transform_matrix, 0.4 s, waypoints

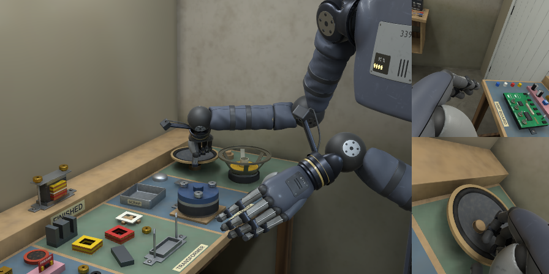R 258 -653 46, -5 -9 -99, -45 -89 10, 18, tips 17 24 106, 17 70 107, 6 44 75, -10 40 66, -21 39 59. L 528 58 243, 53 -60 -60, -78 -62 -7, 96, tips 15 12 123, 21 -106 124, 4 -106 125, -13 -107 122, -28 -104 102. Camera 1009 851 678, -44 -84 -31, -89 46 1
right matrix: 0.891 -0.451 -0.049 0.258 -0.453 -0.887 -0.091 -0.653 -0.002 0.103 -0.995 0.046; gripper: 0.018; thumb: 0.017 0.024 0.106; index: 0.017 0.070 0.107; middle: 0.006 0.044 0.075; ring: -0.010 0.040 0.066; little: -0.021 0.039 0.059
left matrix: 0.331 -0.783 0.526 0.528 -0.505 -0.618 -0.602 0.058 0.797 -0.067 -0.600 0.243; gripper: 0.096; thumb: 0.015 0.012 0.123; index: 0.021 -0.106 0.124; middle: 0.004 -0.106 0.125; ring: -0.013 -0.107 0.122; little: -0.028 -0.104 0.102

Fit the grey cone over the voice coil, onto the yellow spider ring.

right matrix: 0.892 -0.450 -0.047 0.259 -0.453 -0.887 -0.092 -0.652 -0.001 0.103 -0.995 0.041; gripper: 0.017; thumb: 0.017 0.026 0.106; index: 0.017 0.068 0.107; middle: 0.006 0.044 0.074; little: -0.021 0.039 0.060
left matrix: 0.336 -0.777 0.533 0.529 -0.502 -0.626 -0.597 0.059 0.797 -0.067 -0.600 0.242
